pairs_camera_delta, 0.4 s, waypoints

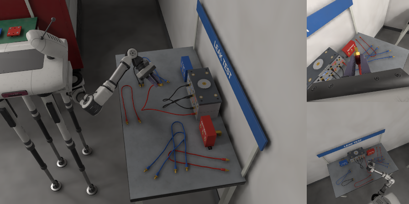R 23 -106 1650, 66 74 13, -59 62 -51, 15. Base. Camera 1621, -2 -64 -76

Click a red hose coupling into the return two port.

position x=-1 y=-1 z=+0 grip=-15 | base forward=+28 left=-55 turn_left=-0.1
